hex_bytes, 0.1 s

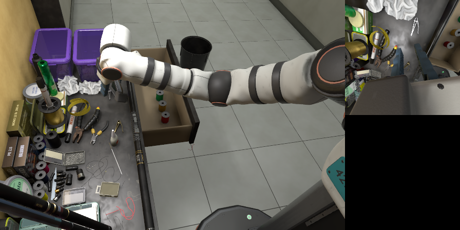R -146 538 524, -25 95 19, 72 5 69, 29. Camera 1344, 8 77 64, 99 -10 0

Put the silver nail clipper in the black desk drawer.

88C8538657A180889FB3D
